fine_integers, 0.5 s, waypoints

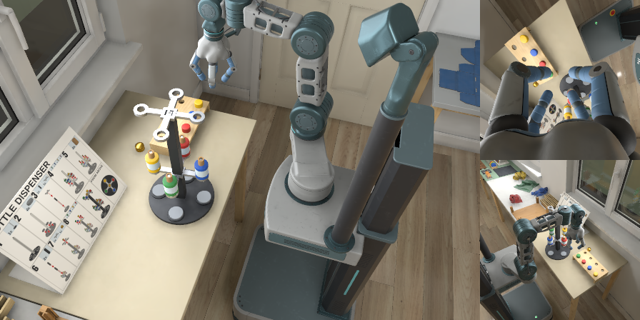R 443 -196 349, 3 0 -100, -25 97 -1, 51, tips 0 -35 157, 35 0 158, 0 35 157, -35 0 158. Base. Camera 65 819 1281, 16 -60 -78, -96 -29 2
44321,-19624,34887,-3884,30834,-119,5054,0,-3477,15736,3492,0,15776,0,3477,15750,-3458,0,15756,0,0,0

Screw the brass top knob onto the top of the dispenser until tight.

58817,-13968,32192,1421,31164,-30,5065,0,-3477,15786,3465,0,15789,0,3515,15760,-3494,0,15766,7,0,1
